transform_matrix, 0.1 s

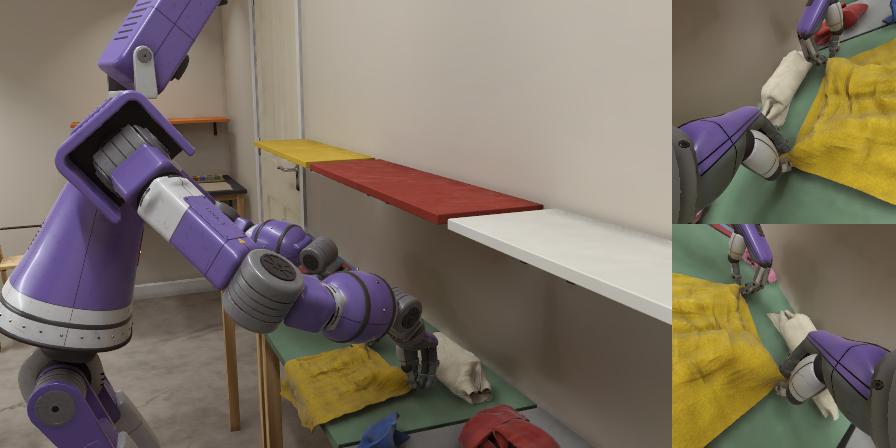R 529 -216 25, 7 0 -100, 72 70 5, 0, tips 16 40 123, 21 54 125, 4 53 124, -12 50 122. L 519 21 22, 5 0 -100, -79 61 -4, 0, tips 16 -41 122, 21 -56 124, 4 -56 125, -13 -53 122. Base. Camera 17 -1287 605, 31 93 -22, 95 -32 -2
right matrix: -0.694 0.717 0.065 0.529 0.719 0.695 0.000 -0.216 -0.045 0.047 -0.998 0.025; gripper: 0.000; thumb: 0.016 0.040 0.123; index: 0.021 0.054 0.125; middle: 0.004 0.053 0.124; ring: -0.012 0.050 0.122
left matrix: -0.609 -0.791 0.055 0.519 -0.792 0.610 0.002 0.021 -0.035 -0.042 -0.998 0.022; gripper: 0.000; thumb: 0.016 -0.041 0.122; index: 0.021 -0.056 0.124; middle: 0.004 -0.056 0.125; ring: -0.013 -0.053 0.122
base: 0.000 0.000 0.000

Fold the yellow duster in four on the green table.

right matrix: -0.679 0.726 0.109 0.540 0.731 0.683 0.001 -0.217 -0.074 0.081 -0.994 0.030; thumb: 0.015 0.045 0.121; index: 0.021 0.049 0.123; ring: -0.013 0.051 0.122
left matrix: -0.621 -0.778 0.099 0.531 -0.781 0.624 0.004 0.020 -0.065 -0.075 -0.995 0.027; gripper: 0.001; thumb: 0.016 -0.044 0.121; index: 0.021 -0.054 0.123; middle: 0.004 -0.055 0.124
